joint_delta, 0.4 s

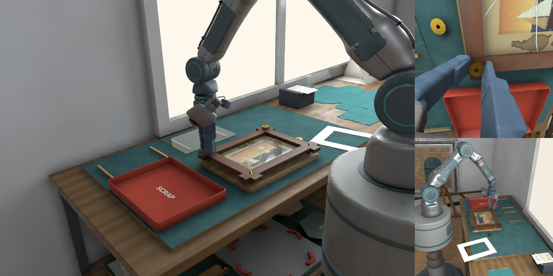R joints -27 39 106 3 38 -58, 494 240 73, -6 1 -100, -99 14 6, 24. Torso joints 227. Base. Camera -416 672 557, 83 -39 -40, -45 -89 -6

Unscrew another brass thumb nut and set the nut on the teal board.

R497502496454510037490 B500500500
